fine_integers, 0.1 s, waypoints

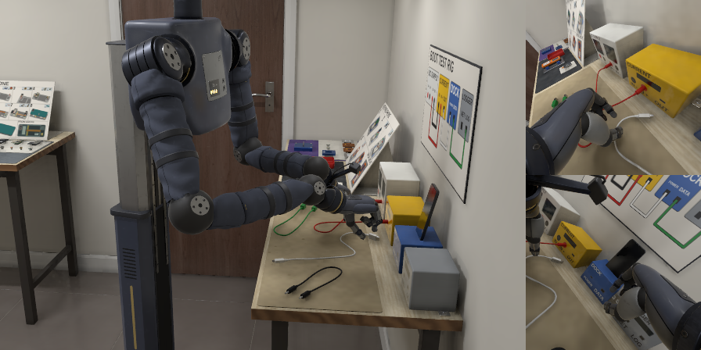R 525 23 113, 31 26 -92, 70 59 40, 10, tips 15 29 124, 15 65 126, 6 43 74, -10 40 66, -21 39 59. L 447 230 52, 36 -1 -93, -3 -100 0, 10, tips 15 -29 124, 15 -64 125, 6 -43 74, -10 -41 66, -21 -39 60. Base. Camera 686 -1323 685, -30 90 -30, 95 32 1
52456,2280,11281,12336,26391,5552,1009,1486,2903,12442,1528,6487,12560,618,4337,7414,-975,4050,6635,-2124,3917,5944,44694,23048,5186,30845,-431,5717,952,1499,-2915,12436,1539,-6403,12520,583,-4331,7394,-975,-4062,6622,-2093,-3873,5967,0,0,0

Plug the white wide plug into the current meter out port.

52490,2352,11311,12432,26438,5464,1107,1490,2849,12443,1515,6467,12554,616,4343,7296,-981,4053,6587,-2100,3909,5942,44912,23578,4538,30868,-373,5721,957,1509,-2908,12436,1499,-6489,12563,666,-4335,7311,-982,-3978,6630,-2149,-3864,5980,-1,1,-9
